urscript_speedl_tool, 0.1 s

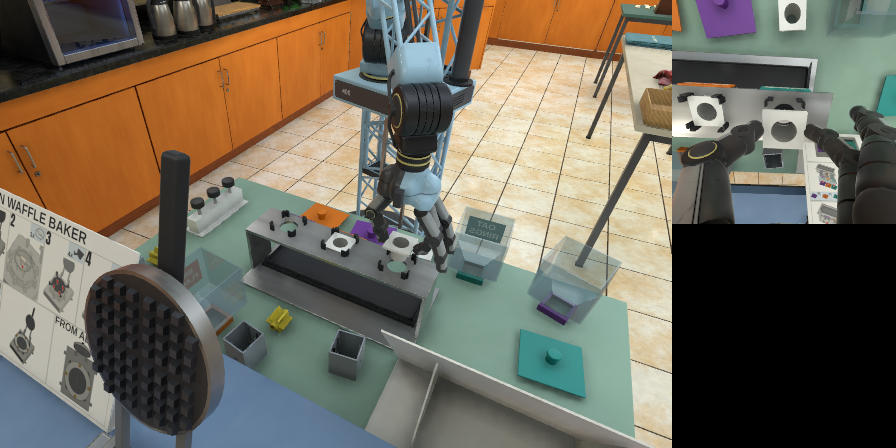R 143 521 630, 0 100 0, 88 0 -47, 52, tips 0 -39 176, 30 94 176, 0 37 178, -30 95 176. Camera 732, 1 61 79, 100 -2 0

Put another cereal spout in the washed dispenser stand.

speedl(in_tool([-0.003, -0.003, 0.026, 0.00, 0.00, 0.00]), a=5)
rq_move(192)
set_thumb([0.000, 0.000, 0.000])
set_index([0.000, 0.000, 0.000])
set_middle([0.000, 0.000, 0.000])
set_ring([0.000, 0.000, 0.000])
